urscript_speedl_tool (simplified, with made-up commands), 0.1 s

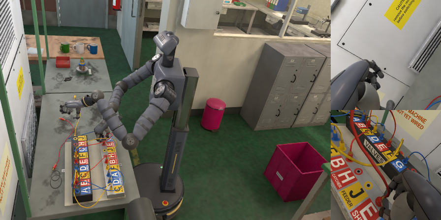R -228 1182 1329, 15 98 -14, -71 1 -70, 0, tips 18 35 107, 19 54 108, 6 44 63, -10 41 57, -21 40 52. L -425 982 1288, -34 92 -21, 94 33 -7, 35, tips 15 -13 111, 15 -82 112, 6 -44 74, -10 -40 66, -21 -39 60. Base. Camera 1237, 8 55 83, 99 -14 0

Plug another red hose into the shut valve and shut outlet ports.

right: speedl(in_tool([0.000, 0.000, 0.000, -0.01, -0.03, 0.00]), a=5)
right: rq_move(255)
right: set_thumb([0.000, 0.000, 0.000])
right: set_index([0.000, 0.000, 0.000])
right: set_middle([0.000, 0.000, 0.000])
right: set_ring([0.000, 0.000, 0.000])
right: set_little([-0.004, 0.009, -0.010])
left: speedl(in_tool([0.000, 0.000, 0.000, 0.00, 0.00, 0.00]), a=5)
left: rq_move(162)
left: set_thumb([0.000, 0.000, 0.000])
left: set_index([0.000, 0.000, 0.000])
left: set_middle([0.000, 0.000, 0.000])
left: set_ring([0.000, 0.000, 0.000])
left: set_little([0.000, 0.000, 0.000])
set_base([0.000, 0.000, 0.00])
